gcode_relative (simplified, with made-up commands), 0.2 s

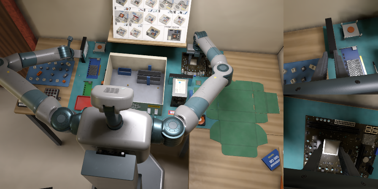R 735 -383 864, 0 0 -100, 0 -100 0, 46. L 643 377 979, 57 0 -82, 0 -100 0, 18. Base. Camera -323 -166 2401, 45 6 -89, 11 -99 -1

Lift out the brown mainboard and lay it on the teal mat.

T1 G91 G1 X0.2 Y0.1 Z-1.0 A0.0 B-0.1 C0.0 S61.8
